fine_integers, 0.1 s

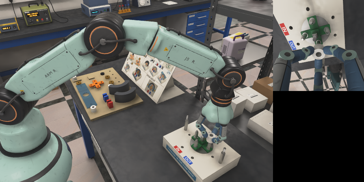R 421 -477 141, 0 0 -100, 50 -87 0, 21, tips 0 -18 146, 17 9 146, -16 9 146. Base. Camera -112 -650 691, 58 58 -58, 70 -72 -3
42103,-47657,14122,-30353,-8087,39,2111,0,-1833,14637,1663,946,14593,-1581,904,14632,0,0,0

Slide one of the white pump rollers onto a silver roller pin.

41991,-47733,13821,-30219,-8052,36,617,0,-586,14044,148,100,13725,-10,-76,13777,-22,-11,-2
